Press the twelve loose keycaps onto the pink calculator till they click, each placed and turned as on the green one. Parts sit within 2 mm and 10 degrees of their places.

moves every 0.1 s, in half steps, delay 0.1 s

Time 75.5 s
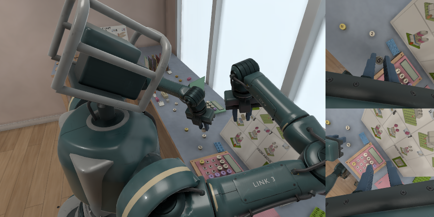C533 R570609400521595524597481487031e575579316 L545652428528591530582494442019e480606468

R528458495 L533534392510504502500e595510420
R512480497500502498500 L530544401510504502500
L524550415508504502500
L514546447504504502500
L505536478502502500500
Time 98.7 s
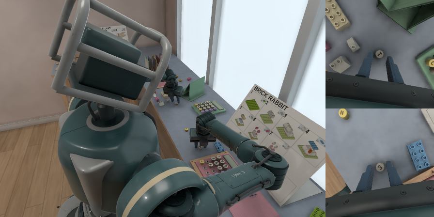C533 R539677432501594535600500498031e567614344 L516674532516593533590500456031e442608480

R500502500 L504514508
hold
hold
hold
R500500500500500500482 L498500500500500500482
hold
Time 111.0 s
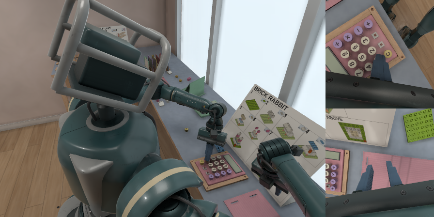C533 R587652353528595517562496422031e568596269 L542667408484593468409498542000e488611462

R556506453504500498500 L482468547520446507531
R568512445504500496500 L479486563524430509500
R574514443504500496500 L477496569524420507500
R575514441504500496500 L477498569522414503500
R575512441504500496500 L477498567520414501500
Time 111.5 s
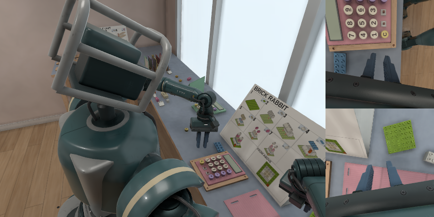C533 R607655338530593521562497422031e561598258 L536664425498598482405492470031e474604472

R575514439504500496500 L479500563518414499500e449476526
R575514439506500496500e485496483 L479502563516412497500e451484522
R575512439506500496500 L481500563514412495500e445488522
R576510443504500496500 L479500563510412492500
R575514441504500496500 L479500565507412488500
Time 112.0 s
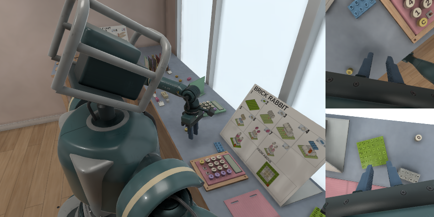C533 R628659322533591525562499422031e558599255 L529664442512599499458504409031e459600478

R575514441504500496500 L479500567503414486500
R573516441504500496500 L477502567501414482500
R572520443504500496500 L477506569499416480500
R562530449502500496500 L479512563497424480500
R548538462502500496500 L482518553497436482500
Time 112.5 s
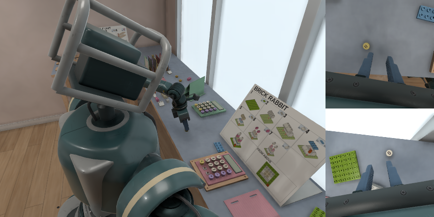C533 R646664308535589529563500422031e561601258 L523665459525596512528505404031e441602481

R529536479 L489522532497458488500
R512526491 L495520514498478492500
R502514498 L498514504
L500504500500498500500
hold
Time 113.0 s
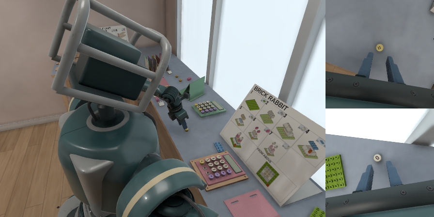C533 R650670306536589529563500422031e563603261 L522669463528594517548501412031e437604481

hold
R508508510 L510510510
R515518519 L521522517498500498500e514500499
R519524523 L525530517
R519526519 L523528513
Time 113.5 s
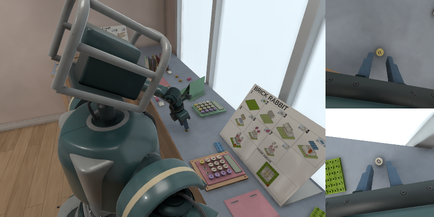C533 R653674309536589529562500422031e566605265 L525673466529594516548500412031e440605481

R515522513 L514524507
R508514508 L508514504
R504506502 L502506502
hold
hold
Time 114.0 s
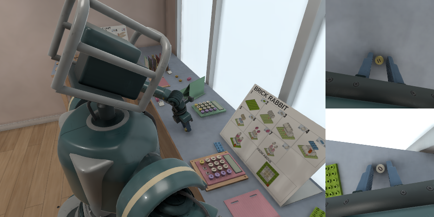C533 R655677311536589529562500422031e568607269 L527677467529594516548500412031e442606480

hold
R500500500500500500482 L500500500500500500482
hold
hold
hold
hold
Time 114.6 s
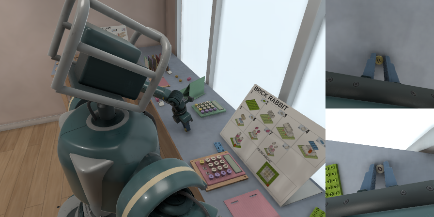C533 R655677311536589529562500422019e568607269 L527677467529594516548500412019e442607480

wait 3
R494484502 L500482498500504502500
R484466509500504500500 L500462494500510504500
R465448522504512504500 L503448472502532508500
R445440534506520510500 L508446446505556516500
R428446545507526514500 L512460417505576520500
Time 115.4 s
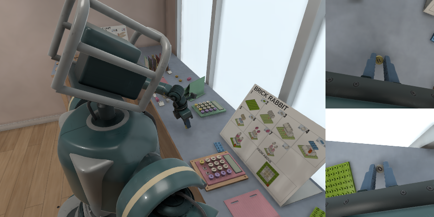C533 R645665317536589528553505415019e564602263 L529665459524597509518505402019e445603480

R416458554509530514500 L516476399501586520500
R410470558509534514500e483482479 L517488393499592518500e573490487
R409478560509536514500e489484488 L517496395497594514500e573490483
R407482562509538516500 L514500399494594510500
R407484564509538516500 L514500401490592506500
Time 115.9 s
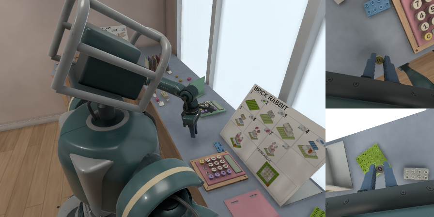C533 R623658331533591523525515404019e560598257 L533663433511599493442501419019e465600476

R407484564509536514500 L514500399486592503500
R407486562509536514500 L515498397484594501500
R407484562509536512500 L515498395482594497500
R409484562507536512500 L515500395480590493500
R414486558506532510500e528486543 L516504403480578491500
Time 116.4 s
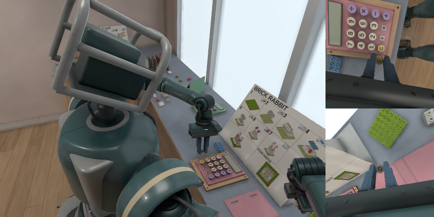C533 R596653347531593519489523403019e565597263 L538663404496597475400494494019e483605466

R424488551506526508500e526486539 L514510417482562491500
R446490536504518506500 L508518446488540495500
R467494521502510506500 L503522474494522496500
R486498511 L502514492
hold
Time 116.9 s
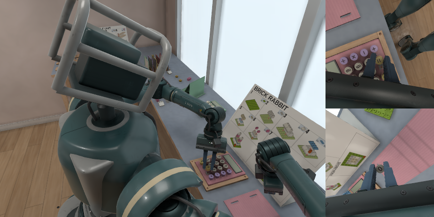C533 R583651356528594517474525407019e569595271 L541667391490594468404500529019e491611459

R500500500
L500500500500500500500
L500502500
L500510502
L500518502
L500518502
L500514500
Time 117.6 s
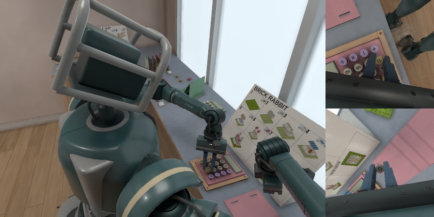C533 R583651356528594517474525407019e569595271 L541670392490594468404500529019e491612459

L502508500
L502504500500500500510
L500504500500500500506
hold
hold
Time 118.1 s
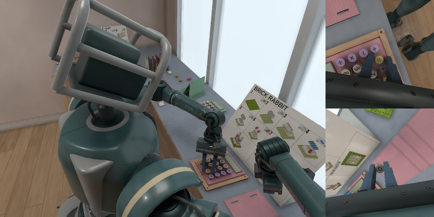C533 R583651356528594517474525407019e569595271 L541672392490594468404500529025e491613459

hold
hold
L500494500
L500488500
L500488498
L498494494
